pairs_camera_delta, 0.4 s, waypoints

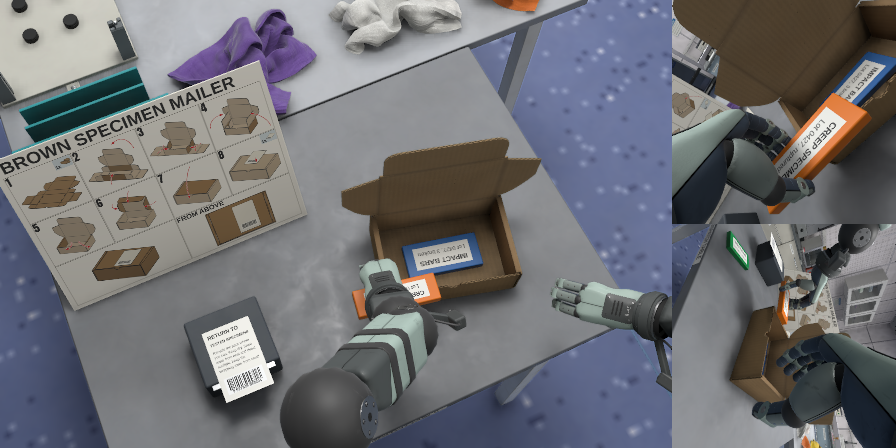R 355 117 1197, -12 -5 99, -97 -22 -13, 46, tips 13 10 105, 18 68 105, 3 69 105, -10 69 102. L 75 107 1235, 2 40 92, 21 90 -39, 37, tips 11 -10 104, 18 -60 106, 3 -60 105, -10 -60 102. Base. Camera 1287, -2 -40 -92

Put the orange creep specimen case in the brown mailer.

R: position x=-1 y=+0 z=+0 rotation rx=+0.2 ry=+0.1 rz=+0.0 grip=-1 thumb thumb_x=+0 thumb_y=+0 thumb_z=+0 index index_x=+0 index_y=+0 index_z=+0 middle middle_x=+0 middle_y=+0 middle_z=+0 ring ring_x=+0 ring_y=+0 ring_z=+0 | L: position x=+63 y=-65 z=+30 rotation rx=+0.2 ry=+0.5 rz=+0.8 grip=-15 thumb thumb_x=+1 thumb_y=-30 thumb_z=-7 index index_x=-1 index_y=+16 index_z=-5 middle middle_x=+0 middle_y=+8 middle_z=-3 ring ring_x=+0 ring_y=+5 ring_z=-1 | base forward=+0 left=+0 turn_left=+0.0
